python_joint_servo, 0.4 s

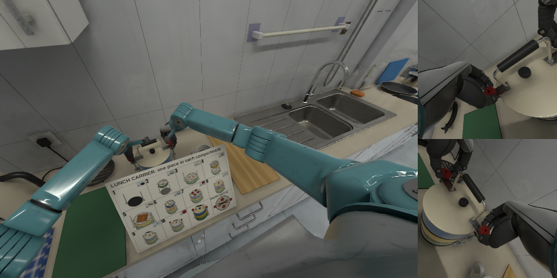R joints 60 16 -59 67 41 -60 20, 610 -86 187, 0 0 -100, 92 39 -1, 20, tips 15 30 124, 24 64 125, 6 65 125. L joints 58 11 -59 71 18 -79 61, 599 92 187, 0 0 -100, -98 -22 0, 19, tips 16 -30 124, 23 -64 125, 6 -65 125. Torso joints 438. Base. Head -26 45. Camera 104 -36 685, 64 -31 -70, -44 -90 0
right.servo_j([1.045, 0.287, -1.023, 1.170, 0.724, -1.042, 0.346])
right.gripper.move(0.020)
right.move_thumb(0.015, 0.030, 0.124)
right.move_index(0.024, 0.064, 0.125)
right.move_middle(0.006, 0.065, 0.125)
left.servo_j([1.006, 0.198, -1.032, 1.246, 0.312, -1.380, 1.073])
left.gripper.move(0.019)
left.move_thumb(0.016, -0.030, 0.124)
left.move_index(0.023, -0.064, 0.125)
left.move_middle(0.006, -0.065, 0.125)
torso.move(0.438)
base.move(0.000, 0.000, 0.000)
head.move(-0.451, 0.782)

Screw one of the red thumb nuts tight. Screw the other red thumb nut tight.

right.servo_j([1.043, 0.038, -0.986, 1.027, 0.180, -1.475, 1.275])
right.gripper.move(0.005)
right.move_thumb(0.017, 0.043, 0.120)
right.move_index(0.023, 0.058, 0.123)
right.move_middle(0.006, 0.058, 0.123)
left.servo_j([1.046, 0.351, -1.029, 1.192, 0.913, -0.998, 0.080])
left.gripper.move(0.004)
left.move_thumb(0.016, -0.043, 0.120)
left.move_index(0.023, -0.058, 0.123)
left.move_middle(0.006, -0.059, 0.122)
head.move(-0.449, 0.782)
